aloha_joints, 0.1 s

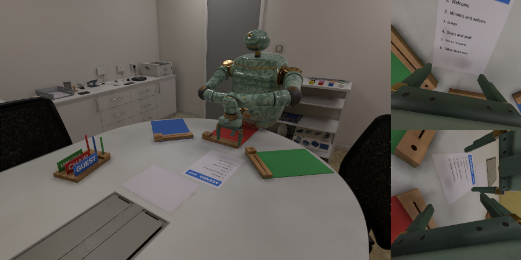R joints 76 -1 -93 103 52 -112 36, 481 118 126, 74 19 -64, 63 13 77, 110. L joints 92 33 -88 80 115 -103 -87, 583 195 116, 1 0 -100, 23 -97 1, 110. Torso joints 261. Base. Camera 1416 859 632, -61 -68 -40, -74 67 0
[1.614, 0.571, -1.540, 1.390, 2.011, -1.797, -1.527, 1.00, 1.330, -0.020, -1.625, 1.795, 0.905, -1.960, 0.623, 1.00, 0.261, 0.000, 0.000, 0.000]

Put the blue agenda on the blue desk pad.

[1.596, 0.553, -1.537, 1.352, 2.015, -1.792, -1.550, 0.76, 1.327, -0.033, -1.638, 1.753, 0.880, -1.916, 0.605, 0.64, 0.261, 0.000, 0.000, 0.000]
